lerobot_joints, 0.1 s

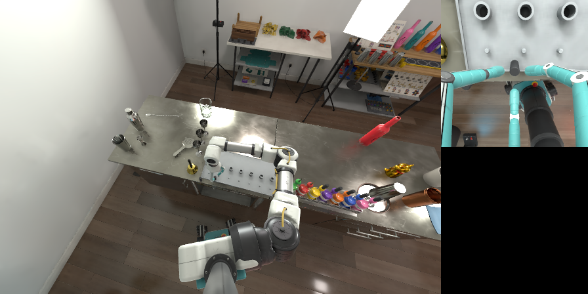R joints 68 33 -84 103 -109 89 34, 433 -47 87, 0 0 -100, -82 -57 0, 36, tips 0 -24 199, 21 12 199, -21 12 199. Torso joints 535. Base. Camera 41 -19 1143, 49 -8 -87, -17 -98 0
{"j1.pos": 67.9, "j2.pos": 33.3, "j3.pos": -83.7, "j4.pos": 102.9, "j5.pos": -109.5, "j6.pos": 88.6, "j7.pos": 34.0, "grip.pos": 21, "thumb_x.pos": 0.0, "thumb_y.pos": -24.2, "thumb_z.pos": 199.3, "index_x.pos": 21.0, "index_y.pos": 12.5, "index_z.pos": 199.3, "middle_x.pos": -21.1, "middle_y.pos": 12.1, "middle_z.pos": 199.4, "t1.pos": 535.1, "forward.pos": 0.0, "left.pos": 0.0, "turn_left.pos": 0.0}

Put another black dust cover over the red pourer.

{"j1.pos": 66.1, "j2.pos": 33.1, "j3.pos": -84.7, "j4.pos": 101.6, "j5.pos": -111.3, "j6.pos": 86.6, "j7.pos": 33.8, "grip.pos": 20, "thumb_x.pos": 0.0, "thumb_y.pos": -23.8, "thumb_z.pos": 199.3, "index_x.pos": 20.9, "index_y.pos": 12.5, "index_z.pos": 199.3, "middle_x.pos": -20.6, "middle_y.pos": 12.1, "middle_z.pos": 199.3, "t1.pos": 535.1, "forward.pos": 0.0, "left.pos": 0.0, "turn_left.pos": 0.0}
